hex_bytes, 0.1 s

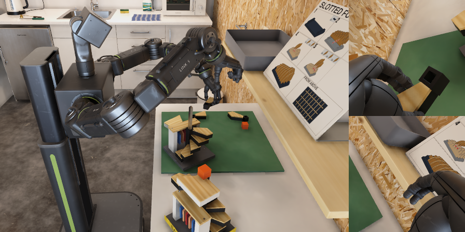R 177 381 823, 12 99 7, 87 -14 48, 60, tips 12 3 104, 19 76 105, 5 75 105, -8 33 55, -18 33 50. L 180 624 1135, 0 100 0, -72 0 69, 27, tips 13 -17 105, 19 -55 105, 5 -58 105, -8 -35 47, -18 -35 43. Base. Camera 1561, 1 53 85, 100 -1 0

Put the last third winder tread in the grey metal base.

8008008008008008003FF8008008008008008008008008008008008008008008008D27957518007F78C3DA9800800800800800800800800800800800800800800800800800800
